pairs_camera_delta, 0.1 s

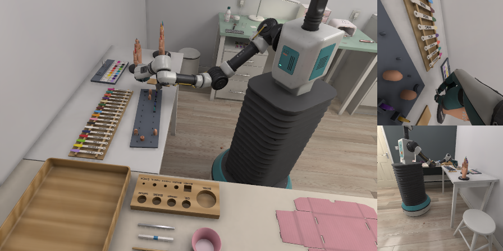R -247 -244 1270, -13 14 98, -99 0 -13, 0, tips 15 39 124, 16 55 126, 7 44 68, -10 42 60, -21 40 54. Base. Camera 1516, 8 -74 -66

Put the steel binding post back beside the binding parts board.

position x=+1 y=-4 z=-3 thumb thumb_x=+1 thumb_y=+5 thumb_z=-2 index index_x=+1 index_y=-5 index_z=-2 middle middle_x=+0 middle_y=+0 middle_z=+0 ring ring_x=+0 ring_y=+0 ring_z=+0 little little_x=+0 little_y=+0 little_z=+0
